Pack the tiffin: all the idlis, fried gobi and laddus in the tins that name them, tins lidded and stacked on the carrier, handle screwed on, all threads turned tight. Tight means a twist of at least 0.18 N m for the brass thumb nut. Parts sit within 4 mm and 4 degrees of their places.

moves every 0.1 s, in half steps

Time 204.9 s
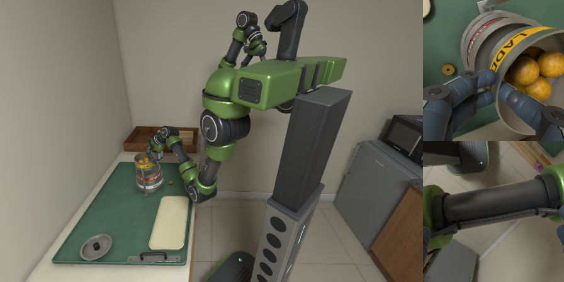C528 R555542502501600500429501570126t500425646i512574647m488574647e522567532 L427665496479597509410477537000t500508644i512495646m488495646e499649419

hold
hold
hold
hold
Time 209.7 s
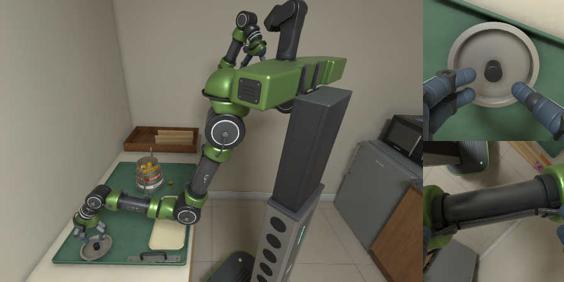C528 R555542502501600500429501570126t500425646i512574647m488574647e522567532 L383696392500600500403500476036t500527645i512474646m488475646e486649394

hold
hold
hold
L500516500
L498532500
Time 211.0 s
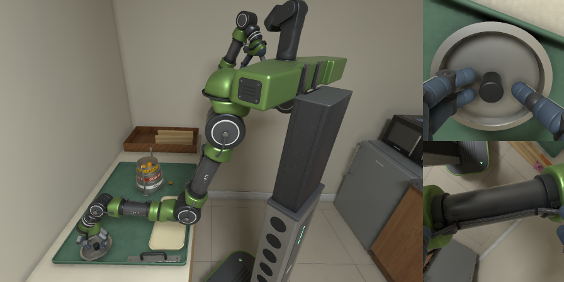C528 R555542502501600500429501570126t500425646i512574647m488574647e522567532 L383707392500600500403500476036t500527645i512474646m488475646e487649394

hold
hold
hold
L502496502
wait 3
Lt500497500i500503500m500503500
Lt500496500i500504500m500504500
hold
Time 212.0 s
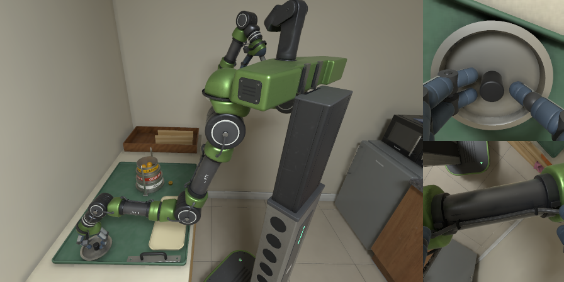C528 R555542502501600500429501570126t500425646i512574647m488574647e522567532 L383707393500600500403500476031t500524645i512477646m488477646e487649394

Lt500496501i500504501m500504501
Lt500496501i500504501m500504501
Lt500496500i500504500m500504500
Lt500495500i500506500m500506500
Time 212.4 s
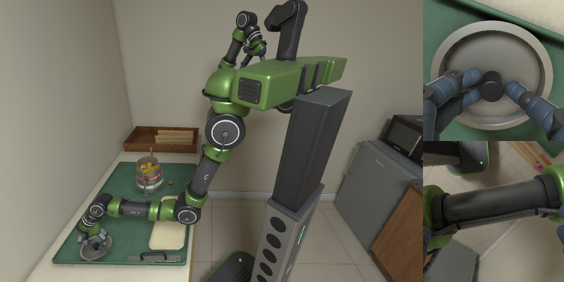C528 R555542502501600500429501570126t500425646i512574647m488574647e522567532 L383707393500600500403500476023t500521646i512480647m488481647e487649394

Lt500494500i500506500m500506500
Li500505500m500505500
Lt500499499i500501499m500501499
Lt500491496i500507497m500507497
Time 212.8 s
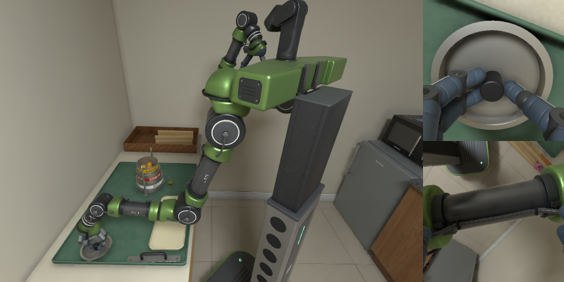C528 R555542502501600500429501570126t500425646i512574647m488574647e522567532 L383707393500600500403500476017t500518646i512484647m488484647e487649394

Lt500484493i500512495m500513495
L502494500t500479490i500517493m500517493
L502476502
L503452508
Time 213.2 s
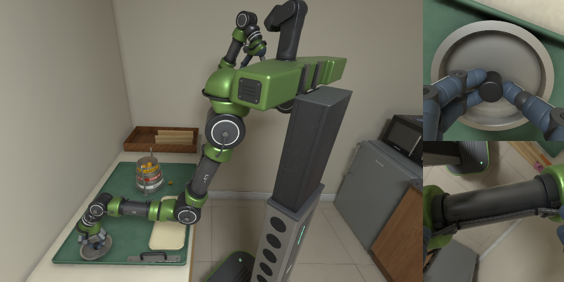C528 R555542502501600500429501570126t500425646i512574647m488574647e522567532 L383706393500600500403500476013t500515644i512485646m488485646e487649394

L500430532
L498414563
L495412596
L494416618500500498500
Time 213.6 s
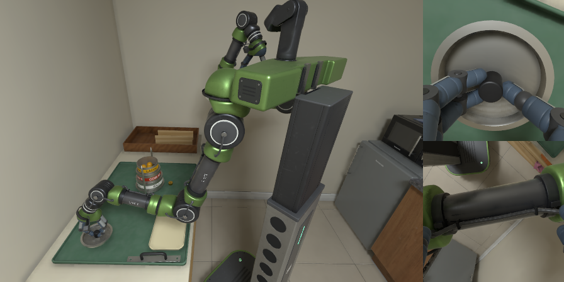C528 R555542502501600500429501570126t500425646i512574647m488574647e522567532 L382694402500600500403500476013t500515644i512485646m488485646e486649396

L491420632
R504500499 L492424638
L492424640
L492424638
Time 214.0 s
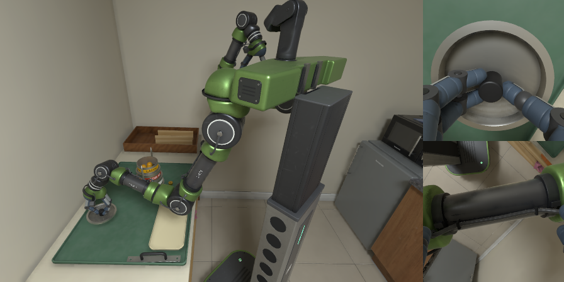C528 R555542502501600500429501570126t500425646i512574647m488574647e522567532 L380683422501600499403500476013t500515644i512485646m488485646e480646403

L492424638
L492426640
L492426640
L492426640
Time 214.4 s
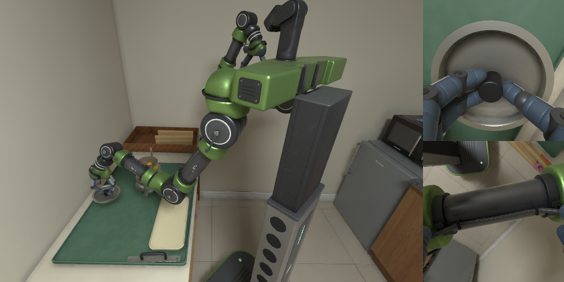C528 R555542502501600500429501570126t500425646i512574647m488574647e522567532 L379672443501600499403500476013t500515644i512485646m488485646e473641412

L492424640
L494424640
L498426639
L504430639
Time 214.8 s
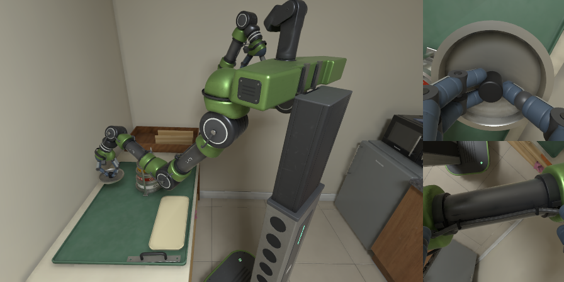C528 R555542502501600500429501570126t500425646i512574647m488574647e522567532 L378662464501600499403501476013t500515644i512485646m488485646e466633424

L518440633
L534452623
L554468606
L570484589
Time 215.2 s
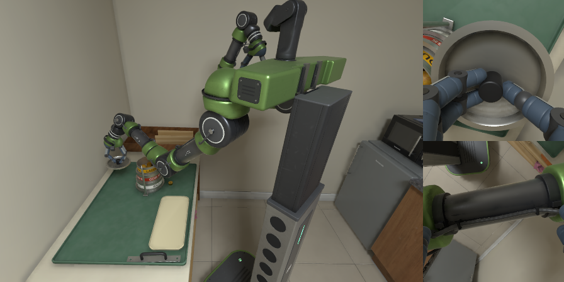C528 R555542502501600500429501570126t500425646i512574647m488574647e522567532 L382655483501600499403501476013t500515644i512485646m488485646e463626435

L582498574
L589508563
L592512554t500482492i500517493m500517493
L596514552
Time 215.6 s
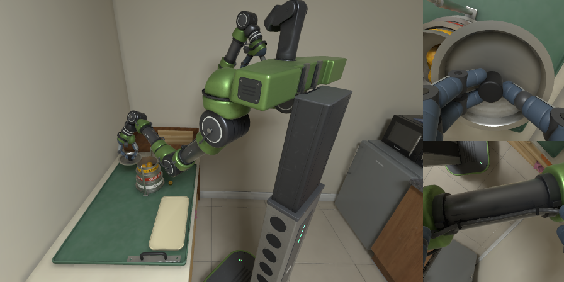C528 R555542502501600500429501570126t500425646i512574647m488574647e522567532 L395656493500600500403500476013t500515644i512485646m488485646e470628439

L595516548
L595518548
L584516541
L569512533
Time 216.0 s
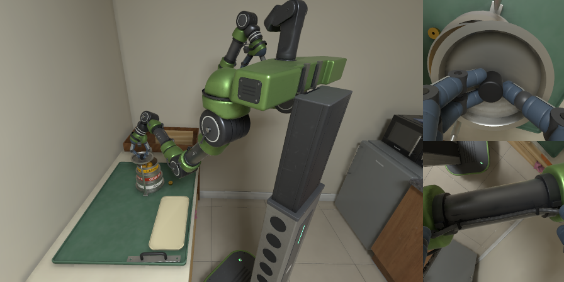C528 R555542502501600500429501570126t500425646i512574647m488574647e522567532 L409659500500600500403500476013t500515644i512485646m488485646e477631441

L545506520
hold
hold
hold
hold
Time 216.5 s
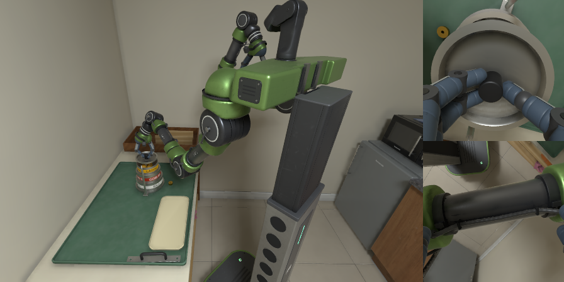C528 R555542502501600500429501570126t500425646i512574647m488574647e522567532 L413660502501600500403500476013t500515644i512485646m488485646e480632441

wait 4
L500498498
hold
hold
L502512498502500498500
L503524496501500496500
L503532496
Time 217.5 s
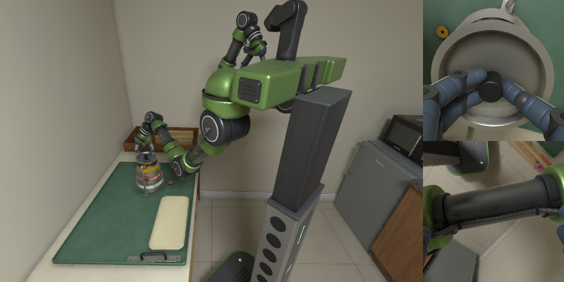C528 R555542502501600500429501570126t500425646i512574647m488574647e522567532 L413661502502600500403501476013t500515644i512485646m488485646e480632441

L503530496501500496500
L502524498
L502520498
L502514498
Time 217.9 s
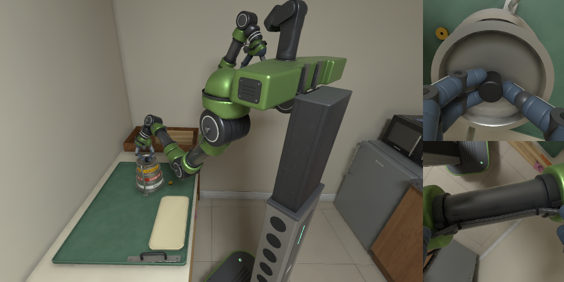C528 R555542502501600500429501570126t500425646i512574647m488574647e522567532 L413665501503600500403503476013t500515644i512485646m488485646e480633440

hold
Lt500483493m500518492
hold
hold
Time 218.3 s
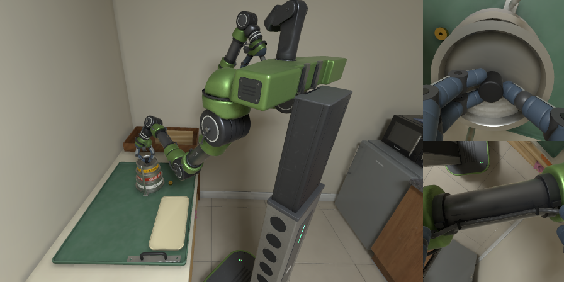C528 R555542502501600500429501570126t500425646i512574647m488574647e522567532 L413666501503600501403504476013t500515644i512485646m488485646e480633440

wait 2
Lt500491497i500509497m500509497
Lt500499500i500501500m500501500
Lt500501500i500498500m500499500
L502496498t500502500i500497500m500497500
L499478496t500503500i500496500m500496500
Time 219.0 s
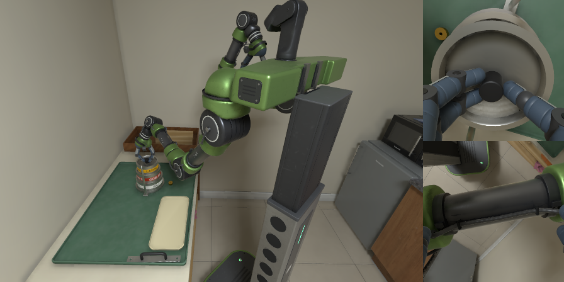C528 R555542502501600500429501570126t500425646i512574647m488574647e522567532 L413666501503600501403503476018t500518645i512483647m488483647e480633440

L492460487500498500500t500508500i500492500m500492500
L470452458500488500500t500508500
L448458424498478500500t500506500
L425472395498468500500
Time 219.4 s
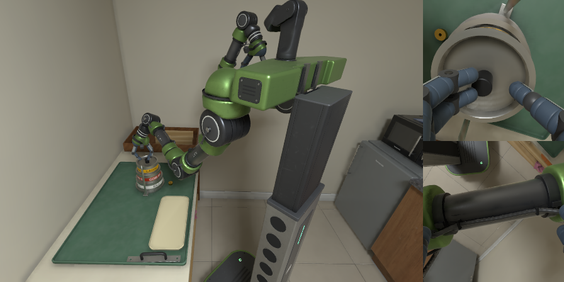C528 R555542502501600499429501570126t500425646i512574647m488574647e522567532 L410661497503600501404503472033t500525645i512476647m488476647e478633439

L413484378498464500500
L408492371500462502500
L410496367500460502500
L419502363498458502500
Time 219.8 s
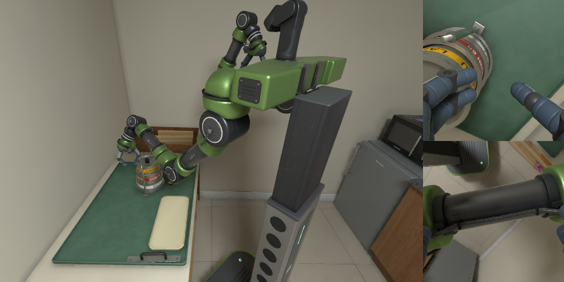C528 R555542502501600500429501570126t500425646i512574647m488574647e522567532 L396659479503600501411503454034t500526645i512475647m488475647e472633433

L435506357498456502500
L466516353498454502500
L503524352498454502500
L542532359498454500500
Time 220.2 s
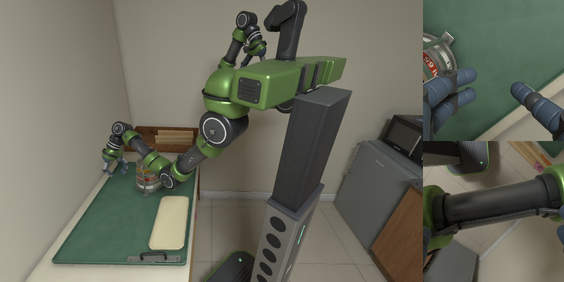C528 R555542502501600499429501570126t500425646i512574647m488574647e522567532 L388661458502600501424502435034t500526645i512475647m488475647e469635424

L571536367498456500500
L590540375498458500500
L601542380498458500500
L604544383498460500500
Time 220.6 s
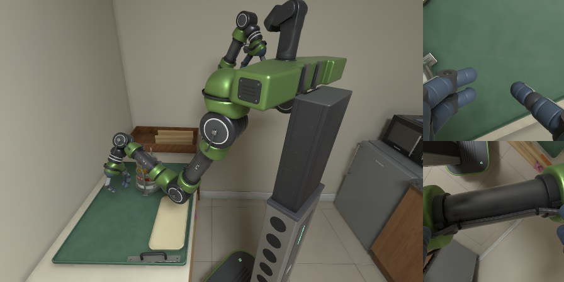C528 R555542502501600500429501570126t500425646i512574647m488574647e522567532 L399667438501600501441502419034t500526645i512475647m488475647e480644413

L605544383498460500500
L604544383498460500500
L604544383498460500500
L604544383498460500500
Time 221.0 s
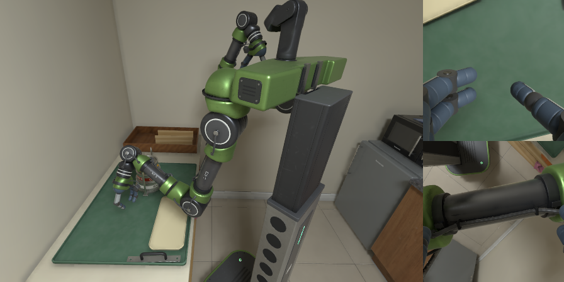C528 R555542502501600500429501570126t500425646i512574647m488574647e522567532 L415674420500600501459501409034t500526645i512475647m488475647e495651403

L605544383498460500500
L605542383498460500500
L605542383498460500500
L604542385498460500500
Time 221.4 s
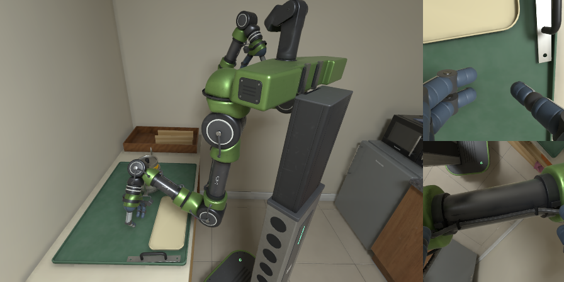C528 R555542502501600500429501570126t500425646i512574647m488574647e522567532 L430681403500600501479501402034t500526645i512475647m488475647e512654395

L604544385498460500500
L599550392498464500500
L590556401498468500500
L565558429500478500500
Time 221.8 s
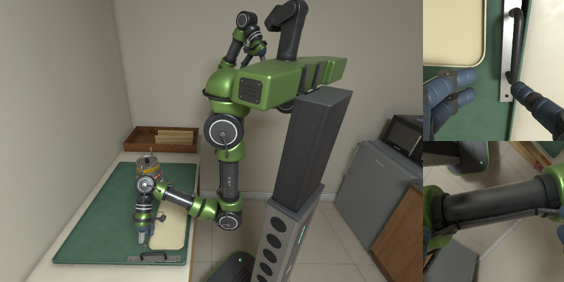C528 R555542502501600500429501570126t500425646i512574647m488574647e522567532 L443687388499600500496500400034t500526645i512475647m488475647e528653392

L541556456
L519540479
hold
hold
